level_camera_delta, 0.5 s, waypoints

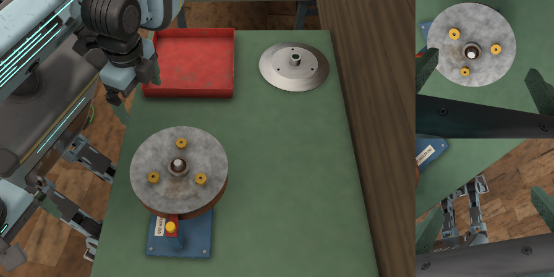R -319 527 151, 0 100 0, -44 0 -90, 110. L -171 533 454, 0 100 0, 44 0 90, 110. Base. Camera 882, -5 84 55, 100 6 0

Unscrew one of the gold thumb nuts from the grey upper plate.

R499500499 L499500499500500500500 B510511465
